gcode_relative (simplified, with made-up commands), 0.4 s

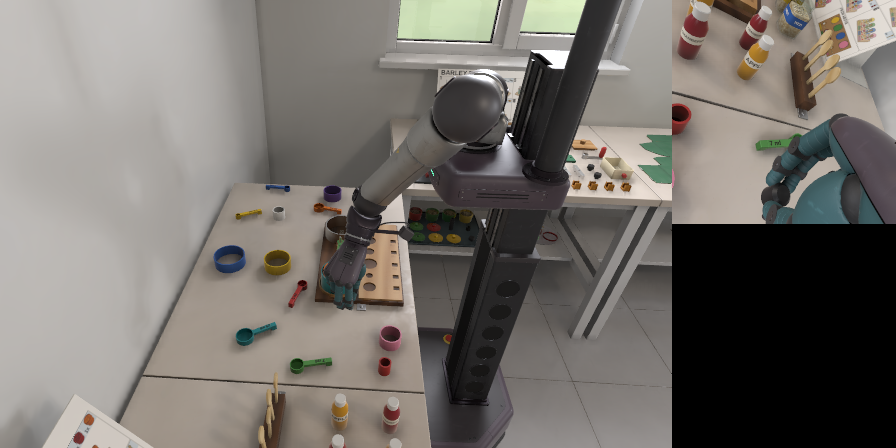R 335 258 112, 0 0 -100, 45 89 0, 12, tips 16 32 124, 24 58 126, 7 60 125, -10 42 56, -22 42 51. Base. Camera 348 966 845, 2 -81 -59, -100 -4 2

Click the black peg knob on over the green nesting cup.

G91 G1 X9.5 Y-90.4 Z17.3 A0.1 B0.1 C-22.3 S0.0
